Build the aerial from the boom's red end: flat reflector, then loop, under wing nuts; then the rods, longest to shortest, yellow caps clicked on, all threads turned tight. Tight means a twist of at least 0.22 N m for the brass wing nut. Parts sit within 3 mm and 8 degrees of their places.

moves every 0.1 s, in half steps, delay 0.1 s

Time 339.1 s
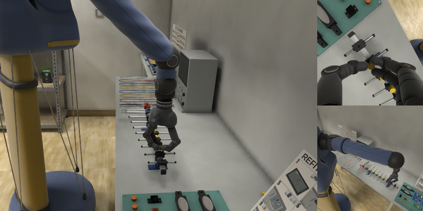C521 R511640497500600500415500553005t500484659i515510660m485514660e433477481

R499508502
R499508502
R498508504
R498506504
R499506502
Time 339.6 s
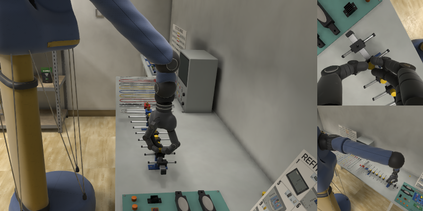C521 R511643497500600500415500553005t500484659i515510660m485514660e435478481

R497506501e512516503
R497506501
R497508501
R499496502t500503499
Rt500502500i500499500m500497499
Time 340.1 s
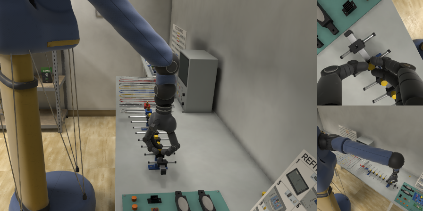C521 R511644497500600500415500553004t500484658i515509659m485513660e435479482

hold
hold
hold
hold
R497496501t500502499m500498499
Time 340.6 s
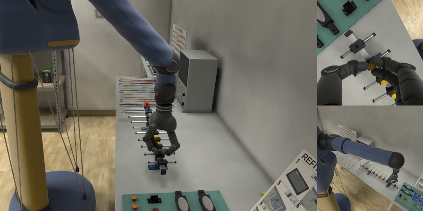C521 R511644497500600500415500553004t500484659i515510660m485514660e435479482

Rt500501500i500499500m500499500
R497498503t500499500i500501500m500501500
Rt500497500i500503500m500503500
Rt500496500i500505500m500504500
R499494502t500494500i500510500m500507500
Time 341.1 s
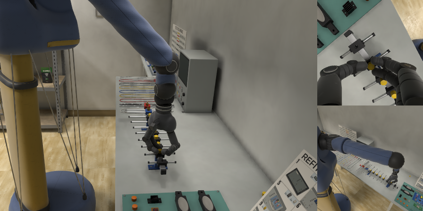C521 R511644497500600500415500553009t500482659i515511660m485516660e435479481

R499484502t500496500m500505500
R497474503t500498500m500502500
R493474506
R492478510
R484488513
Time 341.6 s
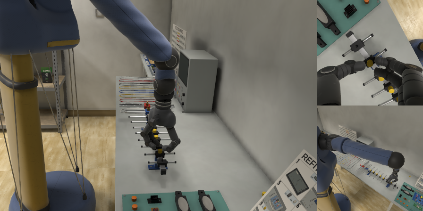C521 R510640498500600500415500553020t500477659i515520660m485521660e433477481

R479498515e494506498
R482504512
R491510505
R497516503
R498520504
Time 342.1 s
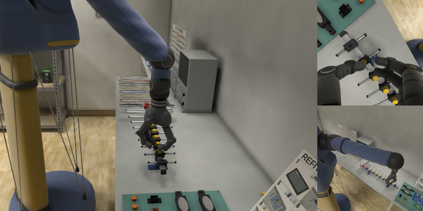C521 R506641500500600500415500553020t500478659i515520660m485520660e430476480

R498520504t500500501
R497522503
Rt500499504
hold
Rt500499506
Rt500498507
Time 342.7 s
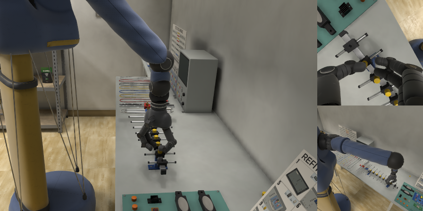C521 R507643499502600499416502553018t500479654i515520660m485520660e432477481

Rt500498508
R493508506
R493496506t500497509
R493478506t500496508e500502500
R496456505e488494497
R498436504t500499501e484482498
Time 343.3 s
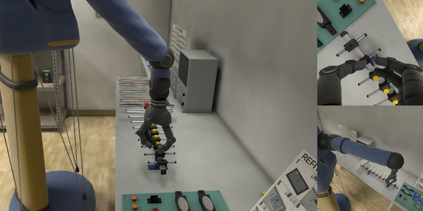C521 R507639500501600499415501553021t500477663i515520660m485520660e430476480

R497428503t500501496e477472497
R497442503t500502495e487482499
R500462504
R502482501
hold
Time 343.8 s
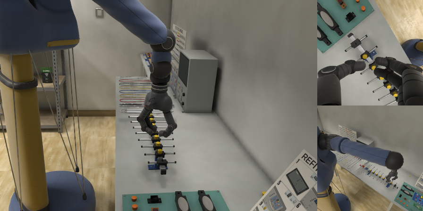C521 R506625500500600500415500553020t500478659i515520660m485520660e423470479

R501498503
hold
hold
hold
hold
R497496501
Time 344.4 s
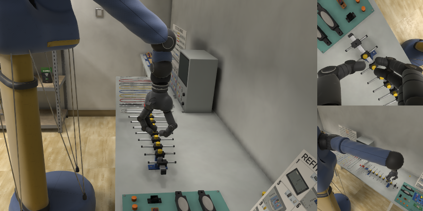C521 R506625500500600500415500553019t500478659i515520660m485520660e423470479

hold
R498498504
hold
hold
B499499500
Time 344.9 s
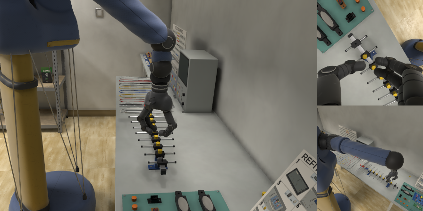C521 R506625500500600500415500553019t500478659i515520660m485520660e423470479

B497495502
B494491504
B491486506
B487481508
B484476510
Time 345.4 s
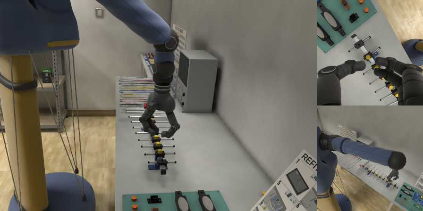C521 R509625497500600500415500552019t500478659i515520660m485520660e426470476

B482473512
B480469513
B478466514
B477464516
B476464516
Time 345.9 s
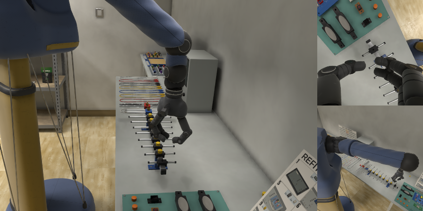C521 R520625485500600500412500548019t500478659i515520660m485520660e436470461

B475462516
B475462516
B476463516
B477463516
B478465515
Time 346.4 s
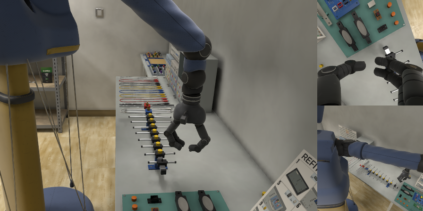C521 R534625472500600500409500542019t500478659i515520660m485520660e452470443

B479468514
B481472512
B484475510
B486478509
B489483507
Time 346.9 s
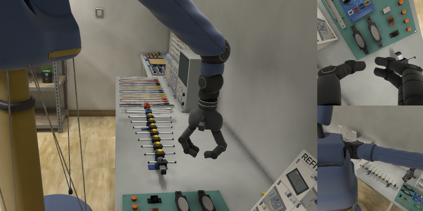C521 R545625463500600500407500538019t500478659i515520660m485520660e465469429

B492488505
B495493503
hold
hold
hold
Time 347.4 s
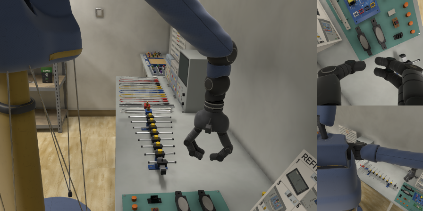C521 R548625460500600500407500537019t500478659i515520660m485520660e470469424

hold
hold
hold
hold
hold
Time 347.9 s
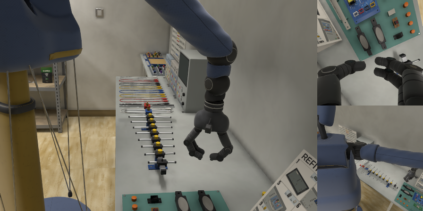C521 R548625460500600500407500537019t500478659i515520660m485520660e470470424

R503490503500502500500t500498500i500502500m500502500
R513486505500504500500i500503500m500503500
R536500506500512500500
R559520509500518500500i500501500m500501500
R580538511498522499500e579544535
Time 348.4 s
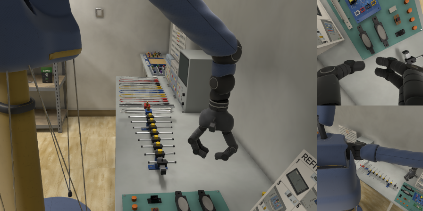C521 R554625461500600500409500542024t500476659i515523660m485523660e473470426

R592548512498524499500e590552544
R596550514498524499500e591554548
R593550515498524499500
R592550514498524499500
R592550514499524497500
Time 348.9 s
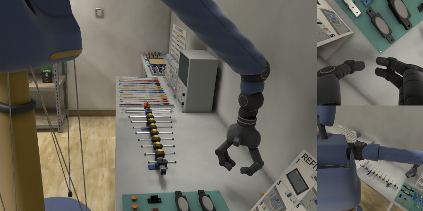C521 R580639464499600500421499562024t500476659i515523660m485523660e495483437

R586550512499522497500
R574548509499516497500
R547540506499510497500
R519528501
R501514498499502497500e531504530
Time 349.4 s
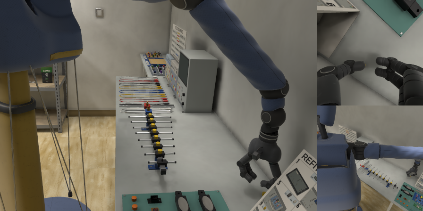C521 R599653466499600500432499573024t500476659i515523660m485523660e516491454

hold
hold
hold
hold
hold
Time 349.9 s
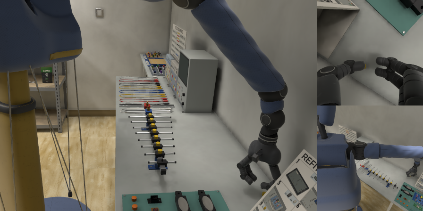C521 R599654466500600500432500574024t500476659i515523660m485523660e518491457

R496496498
hold
R496496498
hold
hold
R500486500
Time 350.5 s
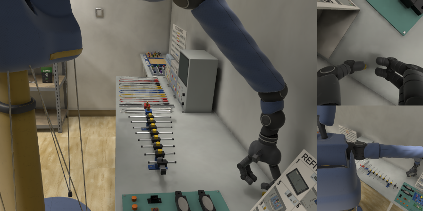C521 R599654466500600500432500574024t500476659i515523660m485523660e518491457

R508480501
R530500506
R548524509
R540534508
R520532504
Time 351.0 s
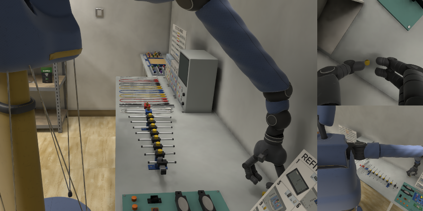C521 R606655467500600500432500574024t500476659i515523660m485523660e523493463

R502516501
hold
hold
hold
hold
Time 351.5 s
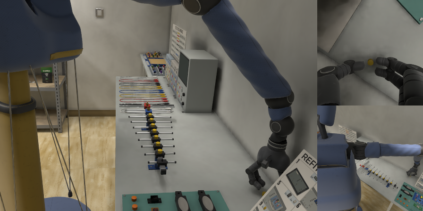C521 R608660467500600500432500574024t500476659i515523660m485523660e527495467

hold
hold
R497496501
hold
hold
hold
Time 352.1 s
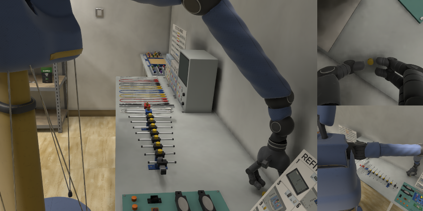C521 R609660468500600500432500574024t500476659i515523660m485523660e527495468

R497500501
R496504498
R496506498
R496506500
R496508500
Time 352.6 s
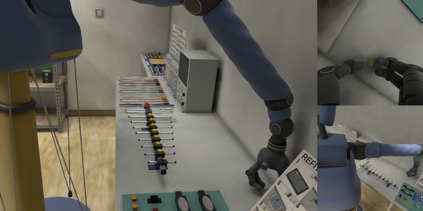C521 R609662467500600500432500574024t500476659i515523660m485523660e528496469

R496506500
R496506500
R496506498
R498506499
R497506501
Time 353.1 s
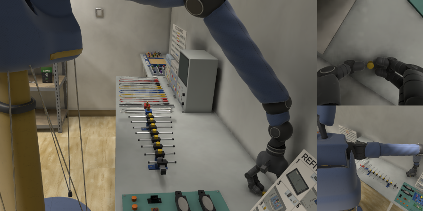C521 R609665467500600500432500574024t500476659i515523660m485523660e530497471

R497506501
R498506499
R496494500t500499500
hold
R498496499
